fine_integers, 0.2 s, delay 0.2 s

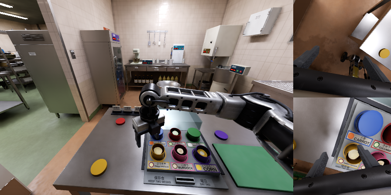R 414 -31 93, 5 2 -100, 43 -91 0, 74. L 307 428 219, 14 5 -99, 26 -96 -1, 110. Base. Camera 132 -6 430, 89 -6 -45, -7 -100 0
41439,-3069,9338,-30543,-6816,-863,7425,30748,42799,21885,-30797,-4105,-2202,11000,0,0,0

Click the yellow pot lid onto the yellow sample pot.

39126,6744,8409,-29598,-9466,-1171,7425,30721,42799,21857,-30807,-4106,-2206,11000,-1,4,0
